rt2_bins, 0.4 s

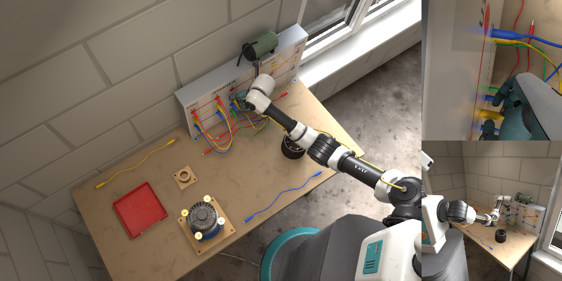R 630 -474 157, 81 22 -55, -46 -36 -81, 12, tips 18 28 106, 17 66 108, 6 43 74, -10 40 66, -21 39 60. Base. Camera 414 201 1418, 18 -35 -92, -94 -35 -5

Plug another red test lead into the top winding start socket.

0 115 130 134 128 128 128 224 128 128 128 128 128 128 128 128 128 128 128 128 128 128 128 128 128 128
